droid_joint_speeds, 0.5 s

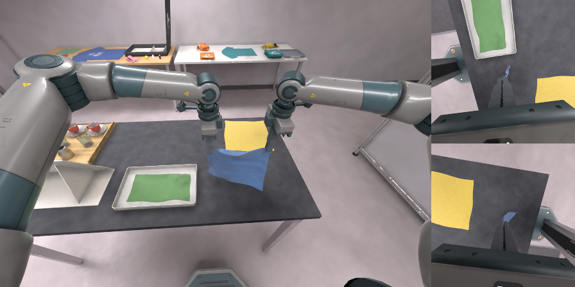R joints 93 47 -94 112 -88 87 -26, 561 -241 217, 0 0 -100, -100 -1 0, 2. L joints 98 16 -101 101 -84 80 -6, 561 -3 216, 0 0 -100, 100 0 0, 3. Torso joints 809. Base. Camera 137 -6 686, 70 -3 -71, -5 -100 0

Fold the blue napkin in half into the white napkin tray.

[0.03, -0.17, 0.03, -0.46, 0.05, 0.05, -0.29, 0.98, 0.01, -0.09, 0.02, -0.46, 0.07, 0.07, -0.37, 0.97, 0.001, 0.000, 0.000, 0.000]
